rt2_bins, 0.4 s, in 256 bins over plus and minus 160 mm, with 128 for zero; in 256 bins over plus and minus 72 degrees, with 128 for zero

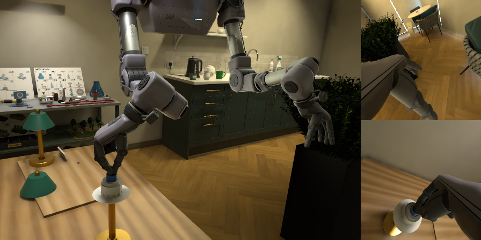R 462 -369 992, 2 0 -100, -26 -96 -1, 0, tips 14 41 124, 21 49 124, 5 47 123, -12 42 58, -28 40 52. L 537 281 1016, 19 -4 -98, 8 -100 5, 96, tips 15 12 123, 26 -105 124, 5 -106 125, -16 -106 122, -40 -102 103. Base. Camera 1093 -501 1303, -86 43 -27, 43 90 5

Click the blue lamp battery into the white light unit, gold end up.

0 133 129 144 128 128 128 255 128 128 128 128 128 128 128 128 128 128 128 128 128 128 128 128 128 128 128 128 128 0 128 128 128 128 128 128 128 128 128 128 128 128 128 128 128 128 128 128
